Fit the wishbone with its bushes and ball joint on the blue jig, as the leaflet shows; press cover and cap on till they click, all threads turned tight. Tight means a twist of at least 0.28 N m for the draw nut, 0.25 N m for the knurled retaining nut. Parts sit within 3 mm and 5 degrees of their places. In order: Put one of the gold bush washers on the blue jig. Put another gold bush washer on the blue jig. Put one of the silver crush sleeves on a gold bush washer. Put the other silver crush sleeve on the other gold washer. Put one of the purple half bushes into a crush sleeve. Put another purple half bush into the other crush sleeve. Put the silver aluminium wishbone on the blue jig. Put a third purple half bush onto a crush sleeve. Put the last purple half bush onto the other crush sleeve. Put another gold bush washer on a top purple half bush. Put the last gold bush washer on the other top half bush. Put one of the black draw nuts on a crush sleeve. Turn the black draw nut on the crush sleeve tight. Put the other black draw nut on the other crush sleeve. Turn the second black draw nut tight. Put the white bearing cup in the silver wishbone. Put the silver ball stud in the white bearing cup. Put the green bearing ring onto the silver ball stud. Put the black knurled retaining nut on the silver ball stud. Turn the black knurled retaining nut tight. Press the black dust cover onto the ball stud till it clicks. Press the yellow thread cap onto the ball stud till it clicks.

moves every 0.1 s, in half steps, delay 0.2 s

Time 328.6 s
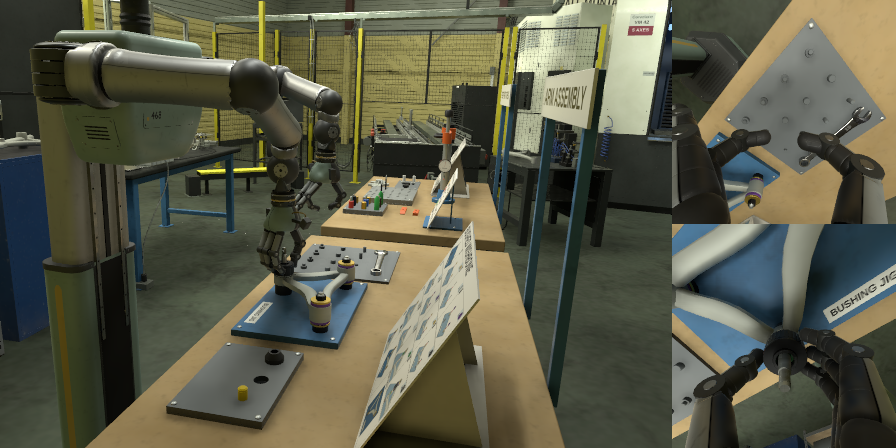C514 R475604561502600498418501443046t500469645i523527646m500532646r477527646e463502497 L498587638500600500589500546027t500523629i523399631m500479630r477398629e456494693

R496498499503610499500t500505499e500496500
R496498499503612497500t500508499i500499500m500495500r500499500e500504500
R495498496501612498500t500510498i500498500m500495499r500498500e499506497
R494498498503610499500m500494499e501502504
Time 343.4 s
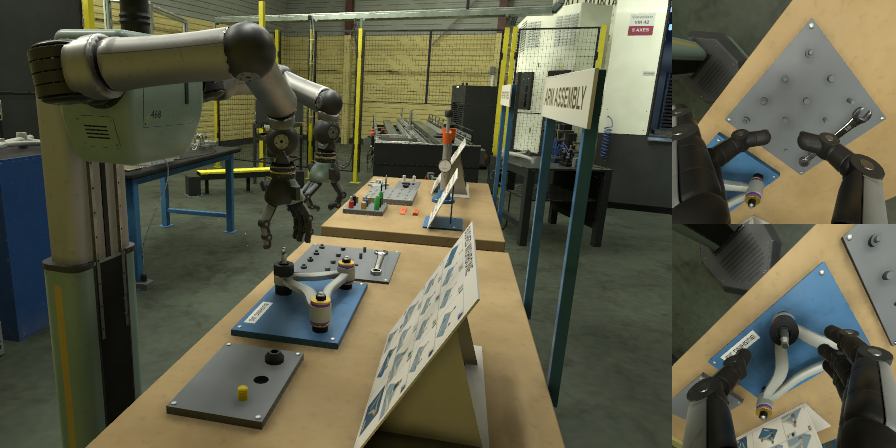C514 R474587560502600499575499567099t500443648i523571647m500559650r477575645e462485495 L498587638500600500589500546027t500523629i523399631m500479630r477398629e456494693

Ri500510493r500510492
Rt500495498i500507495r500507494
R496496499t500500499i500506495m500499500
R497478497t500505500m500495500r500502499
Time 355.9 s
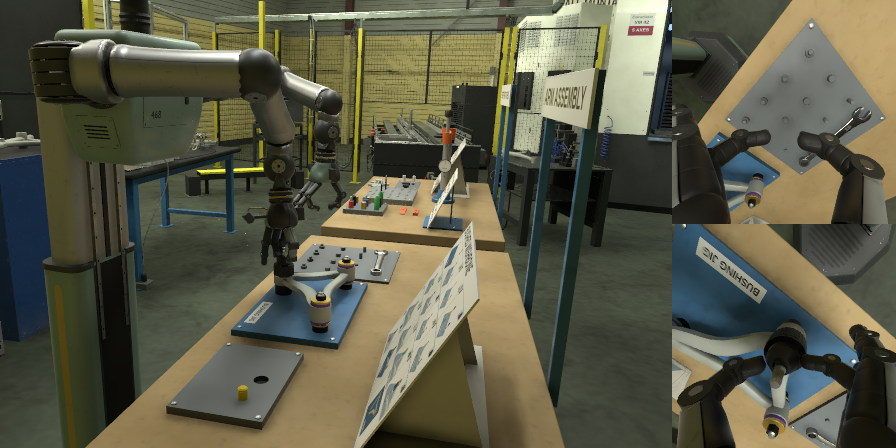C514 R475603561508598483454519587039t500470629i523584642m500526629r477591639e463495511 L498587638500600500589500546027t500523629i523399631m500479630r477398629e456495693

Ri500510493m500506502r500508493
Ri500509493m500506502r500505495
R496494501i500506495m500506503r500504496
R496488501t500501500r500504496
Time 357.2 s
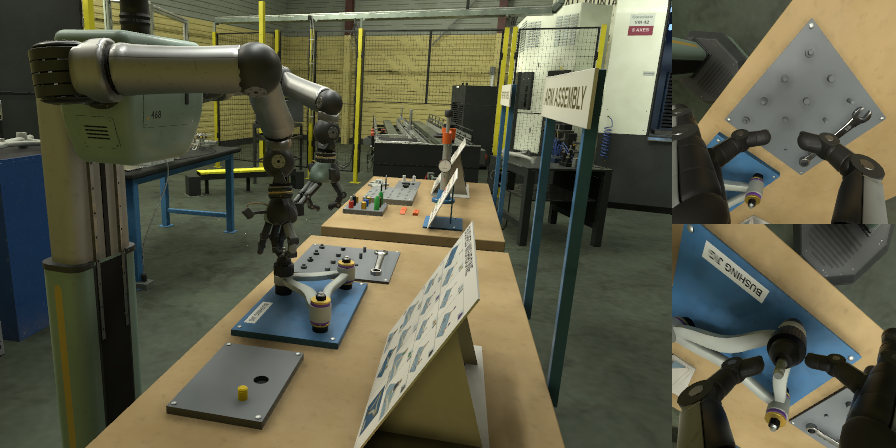C514 R475600561508598483454519587038t500472629i523602629m500527631r477598633e463492511 L498587638500600500589500546027t500523629i523399631m500479630r477398629e456495693

Rt500501500m500495500
Rm500499500
Rt500502500
Rt500499499m500498499
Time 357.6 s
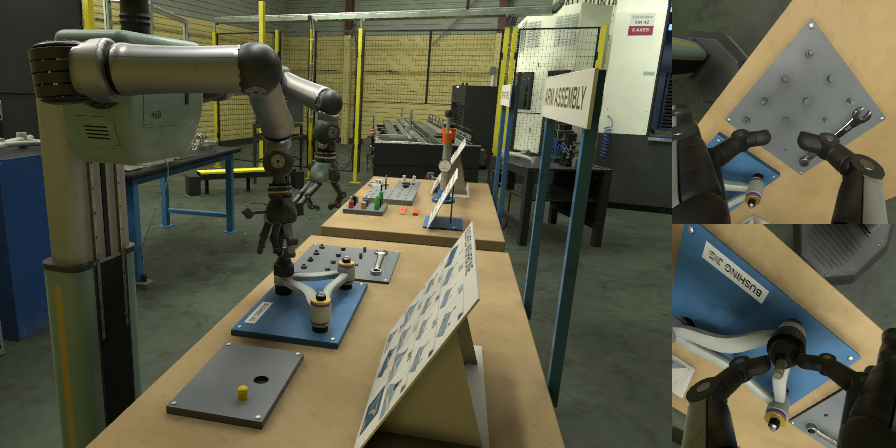C514 R474600561508598483454519587026t500477629i523602629m500521631r477598633e463492511 L497587638500600500589500546027t500523629i523399631m500479630r477398629e456495693

Rt500501499i500498502m500494498r500503497
Ri500496504m500494497r500501499
Rt500502499i500495504m500494498r500501499
Rt500502499i500495504m500494498r500501499
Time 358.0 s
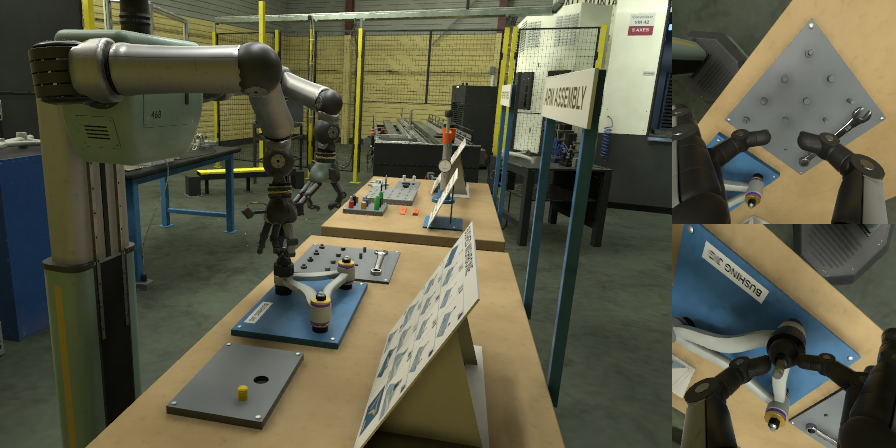C514 R474600561508598483454519587024t500478628i523602630m500519630r477598633e463492511 L498587638500600500589500546027t500523629i523399631m500479630r477398629e456495693

Rr500501499
Rt500502500i500496503
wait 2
R499502497
R499506497
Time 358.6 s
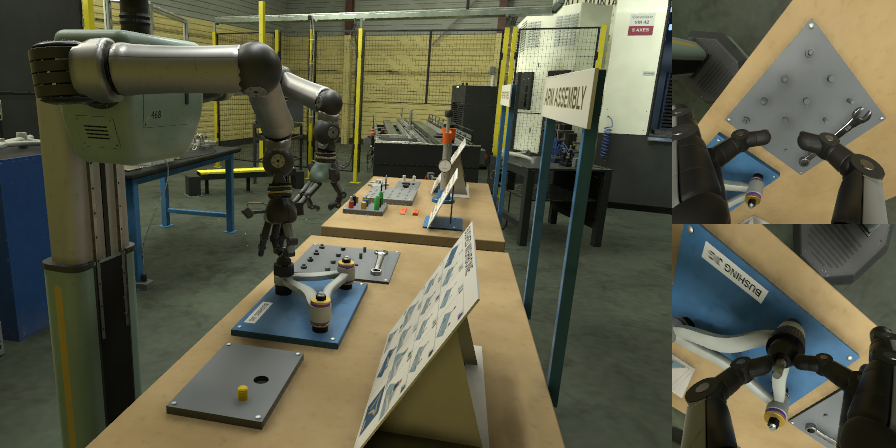C514 R474600561508598483454519587021t500479628i523594636m500518630r477594636e463492511 L497587638500600500589500546027t500523629i523399631m500479630r477398629e456495693

R499510497
R499512497i500499501r500502498
R499516496
R499518496m500496500r500503497
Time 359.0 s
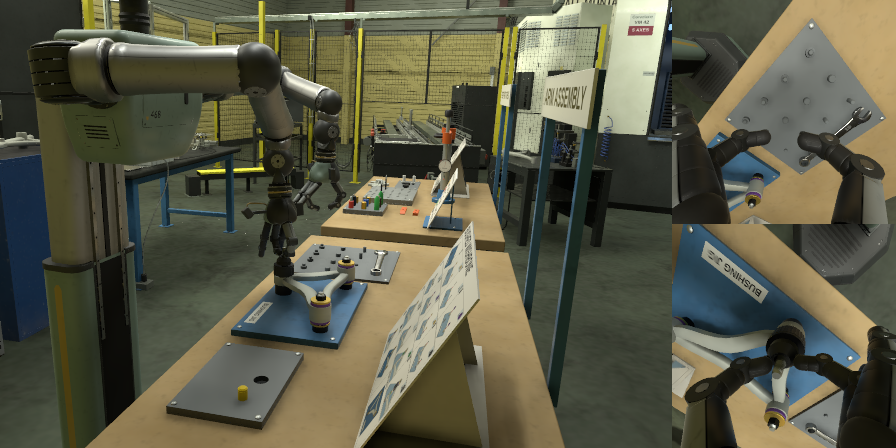C514 R474601561508598483454519587021t500478628i523594636m500517629r477594636e463493511 L497587638500600500589500546027t500523629i523399631m500479630r477398629e456495693

R499518496i500501499r500505496
Rt500503500
Ri500502498
R499500497r500505496
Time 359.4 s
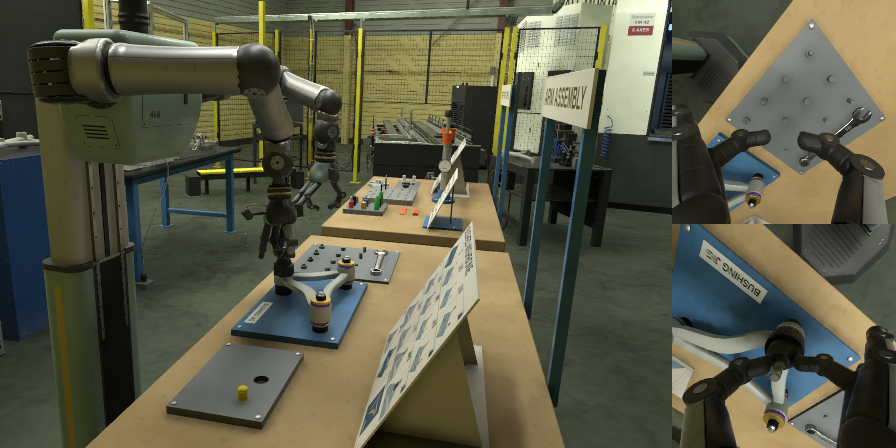C514 R474601561508598483454519587023t500477627i523593637m500517627r477594637e463493512 L497587638500600500589500546027t500523629i523399631m500479630r477398629e456495693

hold
R499502496i500501499m500496500
hold
hold
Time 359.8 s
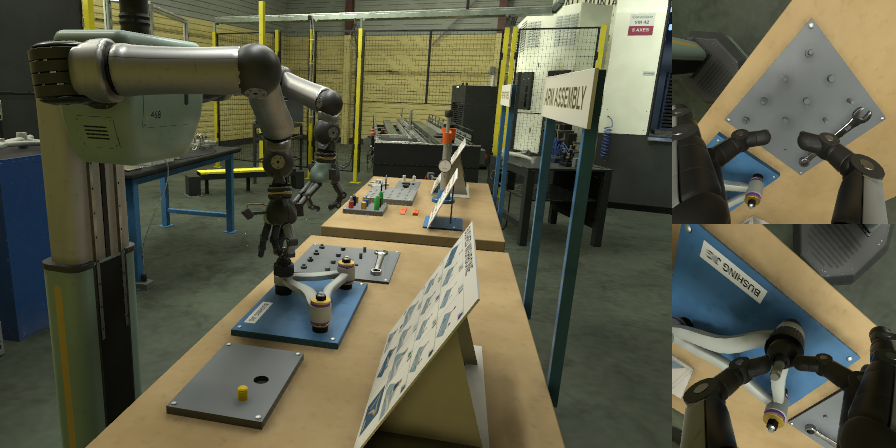C514 R474601561508598483454519587022t500478628i523595635m500517628r477596635e463493511 L498587638500600500589500546027t500523629i523399631m500479630r477398629e456495693

hold
R500496494
R501486492
R501468492
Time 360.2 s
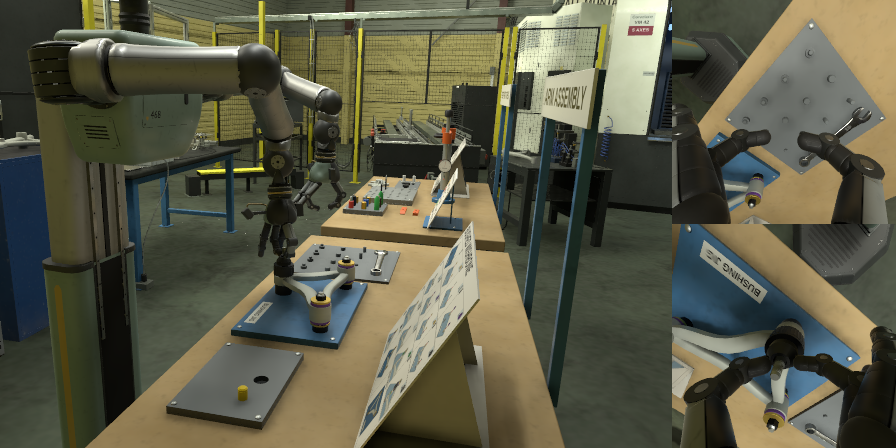C514 R474601561508598483454519587021t500479628i523595635m500517629r477596635e463493511 L497587638500600500589500546027t500523629i523399631m500479630r477398629e456495693

R500452489m500496499e496454492
R496446477502500501500i500502499m500500501r500504497e492430487
R494452457t500498501i500505497m500505502e491436467
R493474431504502501500t500496501i500506495m500508502r500504497e492464433
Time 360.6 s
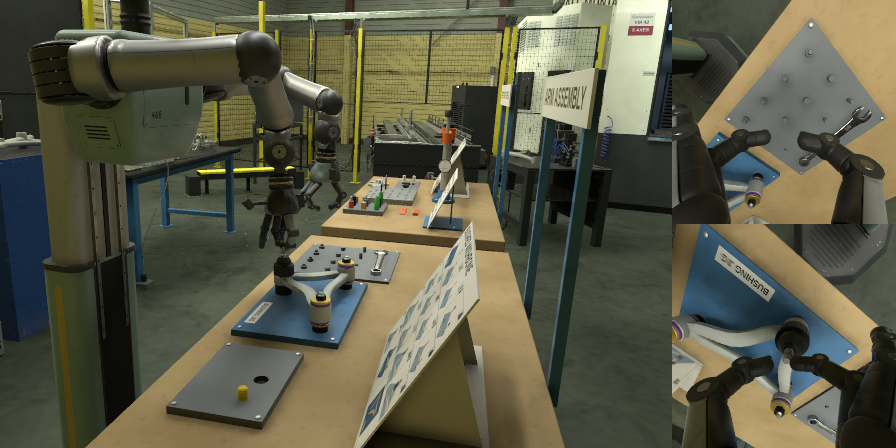C514 R475592558508598483454518587015t500480628i523596634m500513628r477597634e462483508 L498587638500600500589500546027t500523629i523399631m500479630r477398629e456495693

R493500408i500505496m500507501r500504496e492488410
R495516396505500504500e489500402
R494520394505500504500r500503497e483516394
R491522395504500501500r500503498
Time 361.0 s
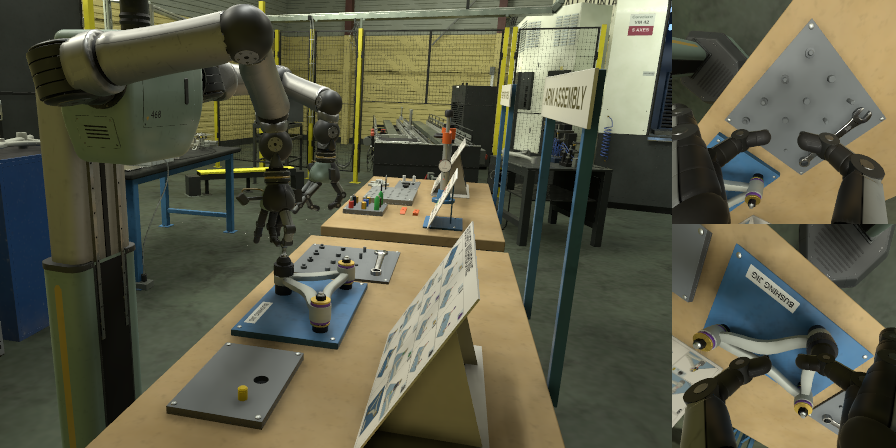C514 R474590540507599486454515588026t500477629i523603629m500521630r477600632e460478490 L498587638500600500589500546027t500523629i523399631m500479630r477398629e456495693

R491524397504500501500
R493522397504500501500
R491522395504500501500
R493522395506500502500
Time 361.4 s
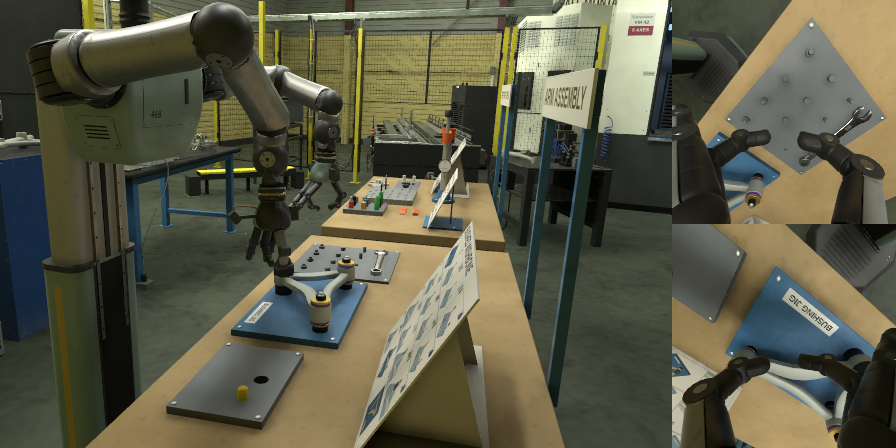C514 R473595518505599489454512588028t500476629i523603629m500521630r477602630e453481468 L497587638500600500589500546027t500523629i523399631m500479630r477398629e456495693

R494522394e442520409
R492522393504500501500e432536407
R491522395504500501500e427538414
R493522395504500501500e427542427
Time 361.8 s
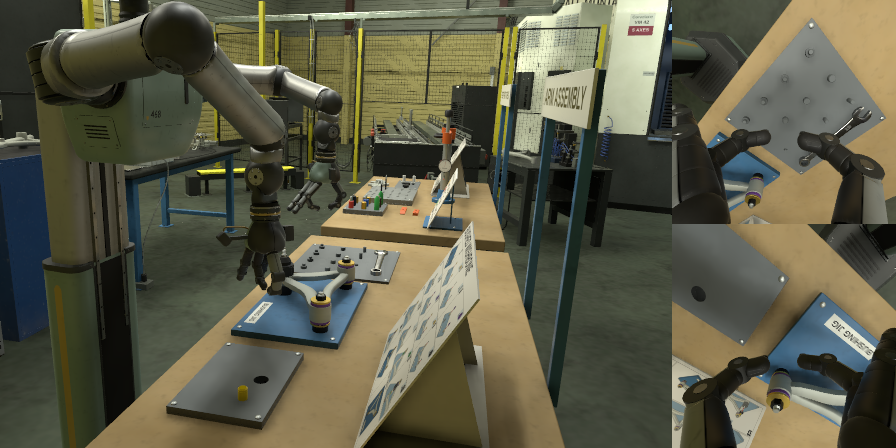C514 R471600495504600493454508588028t500476629i523603629m500521630r477602629e440486447 L498587638500600500589500546027t500523629i523399631m500479630r477398629e456495693

R494522394504500501500
R493522395503500503500e432530448
R495522396504500501500e435528457 Le507498498
R492524393504500501500
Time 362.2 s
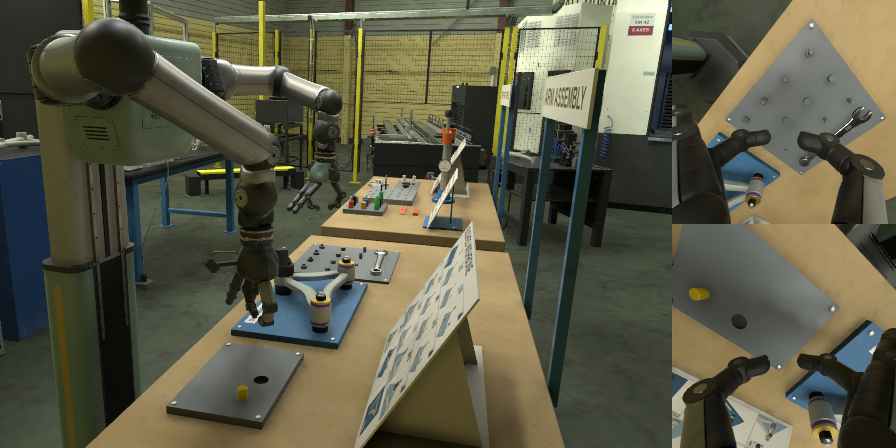C514 R470605472502600496454505588028t500476629i523603629m500521630r477602629e423493433 L497587638500600500589500546027t500523629i523399631m500479630r477398629e456495694

R493524395504500501500
R495522409504500501500
R496520424e472524488
R496524452e483526494
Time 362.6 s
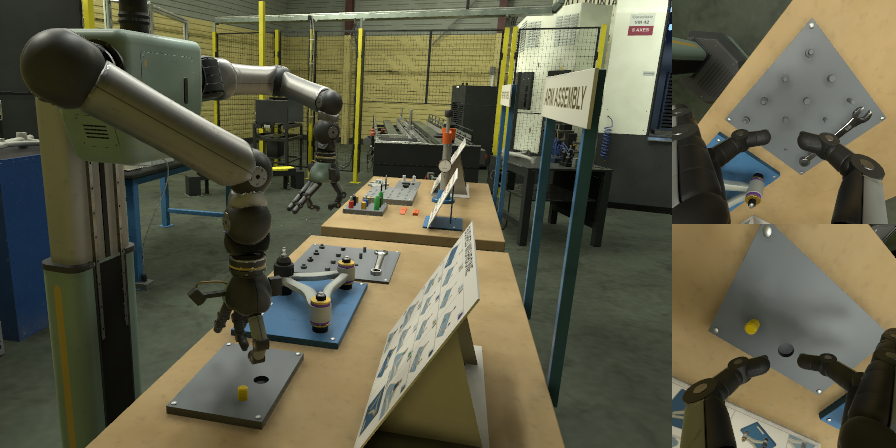C514 R469611450500600499454501589028t500476629i523603629m500521630r477602629e412497427 L497587638500600500589500546027t500523629i523399631m500479630r477398629e456495694

R496528475500500500500
R498520493
R499510497
hold
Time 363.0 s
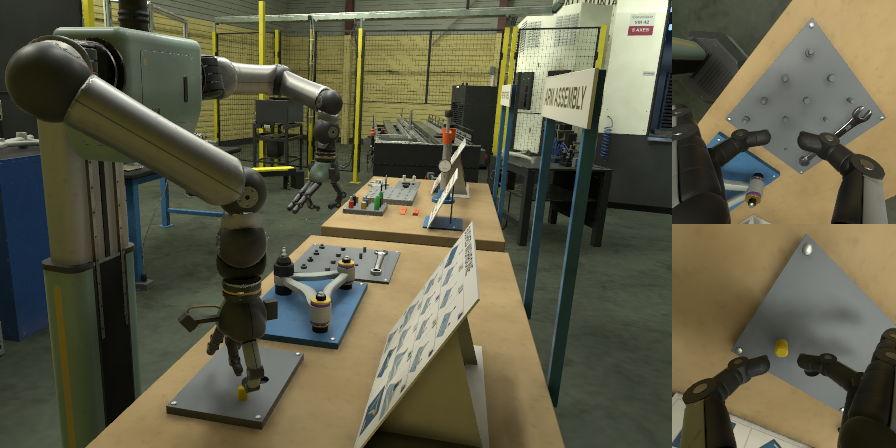C514 R468616443500600500453500588028t500476629i523603629m500521630r477602629e410501426 L497587638500600500589500546027t500523629i523399631m500479630r477398629e456494693

hold
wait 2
R497500501
R499500504
hold
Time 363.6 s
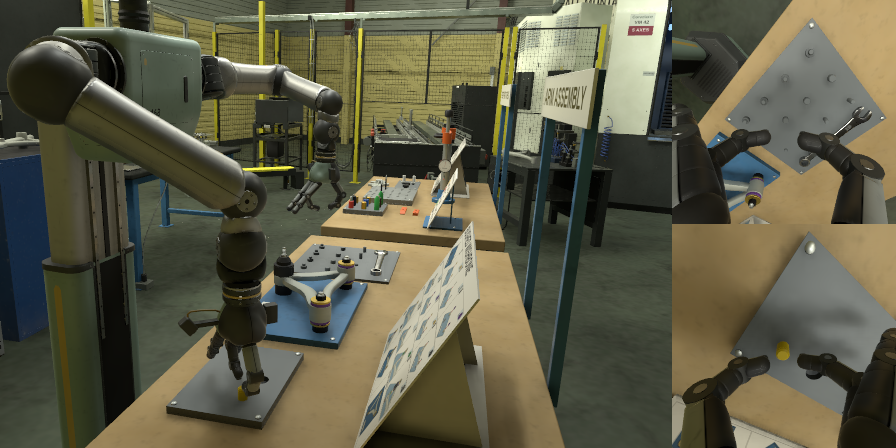C514 R468617443500600500453500589028t500476629i523603629m500521630r477602629e410501426 L497587638500600500589500546027t500523629i523399631m500479630r477398629e456494693

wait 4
R498498499
hold
hold
R499510497
R498520495
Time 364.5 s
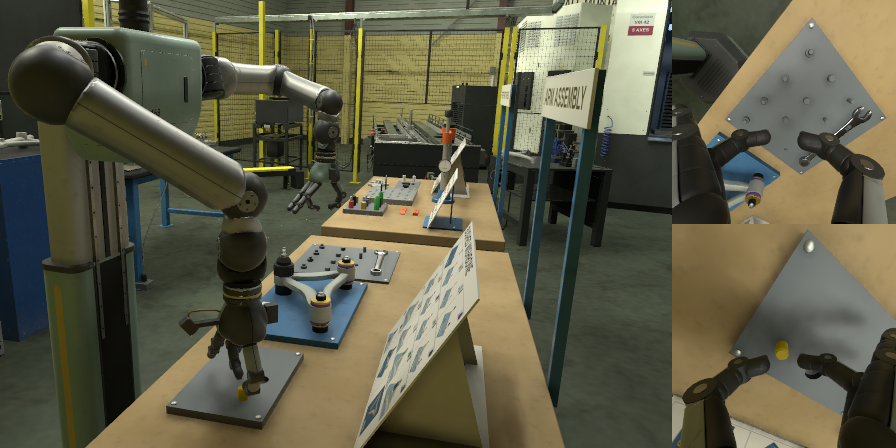C514 R469617443500600500453500588028t500476629i523603629m500521630r477602629e410502426 L497587638500600500589500546027t500523629i523399631m500479630r477398629e456494693

R497524497
R498520499
R497512501
R498502499
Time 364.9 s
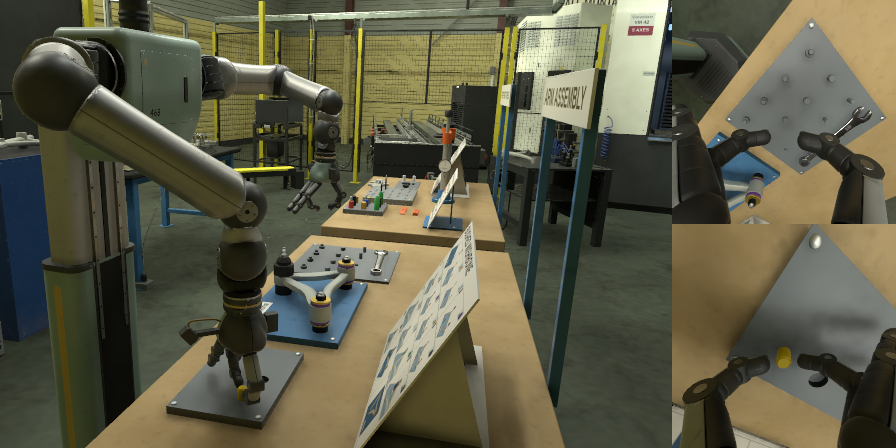C514 R469621442500600500453500588028t500476629i523603629m500521630r477602629e412504427 L498587638500600500589500546027t500523629i523399631m500479630r477398629e456494693

hold
Rt500502500m500499500
Rt500506500m500495500
hold
Rm500495500
Rt500503500m500495500
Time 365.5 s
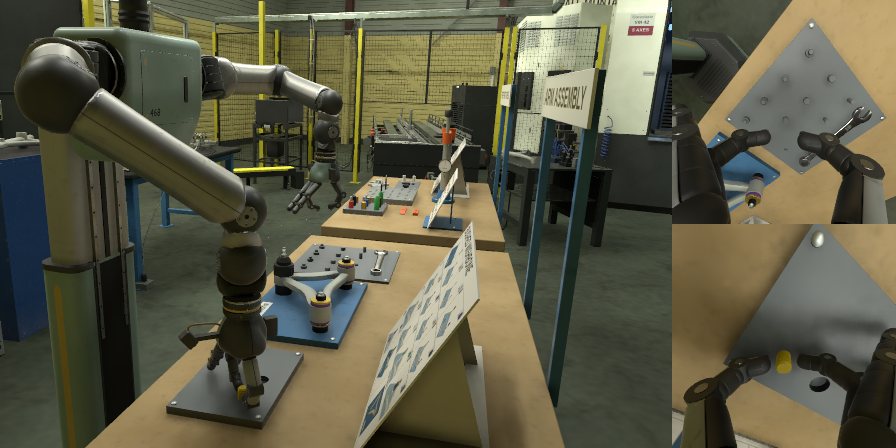C514 R469622442500600500453500588022t500479629i523603629m500519630r477602629e412504427 L497587638500600500589500546027t500523629i523399631m500479630r477398629e456494693

Rm500495500
Rt500503500m500495500
Rt500499500m500499500
Rt500502498i500499501m500496497r500499501
